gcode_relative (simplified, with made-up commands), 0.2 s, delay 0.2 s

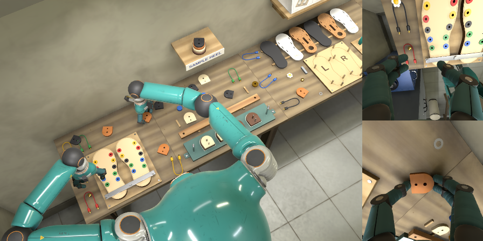R 602 -18 18, 1 -2 -100, 68 -74 2, 44, tips 0 -33 146, 12 29 147, -12 29 147. L 374 303 143, 0 0 -100, -18 -98 0, 59, tips 0 39 146, 12 -37 147, -12 -38 147. Base. Camera -220 137 1475, 44 -17 -88, -47 -88 -6

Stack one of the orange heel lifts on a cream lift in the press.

T1 G91 G1 X-24.3 Y-24.6 Z16.4 A-0.1 B-0.1 C5.2 S27.5
T1 M100 (middle) 0.0 -1.1 -0.2
T2 G91 G1 X0.0 Y0.0 Z0.0 A0.0 B0.0 C0.0 S58.7
